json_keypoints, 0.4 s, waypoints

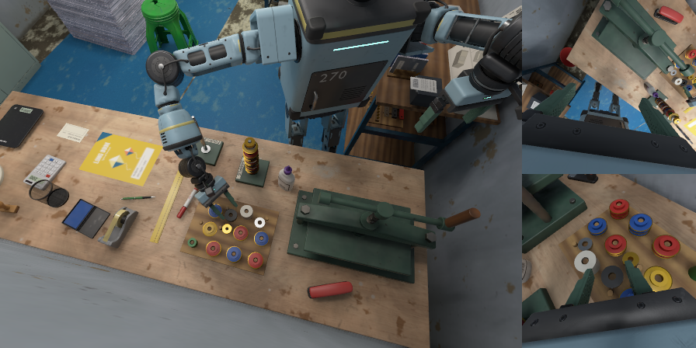R 392 -492 76, 58 40 -71, 57 -82 1, 54. L 427 61 496, 0 0 -100, 0 -100 0, 110. Base. Camera 694 -418 985, -42 7 -91, 20 98 -1
{"right": {"points": [321.5, -539.4, 160.6, 370.7, -461.5, 75.3, 412.7, -522.3, 76.0]}, "left": {"points": [426.9, 60.6, 616.0, 426.8, -4.2, 495.9, 426.7, 125.8, 496.0]}, "base": [0.0, 0.0, 0.000]}

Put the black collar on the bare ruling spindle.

{"right": {"points": [319.0, -534.9, 113.5, 372.1, -459.5, 28.3, 410.9, -522.4, 28.9]}, "left": {"points": [426.9, 60.6, 616.0, 426.8, -4.3, 495.9, 426.8, 125.7, 496.0]}}
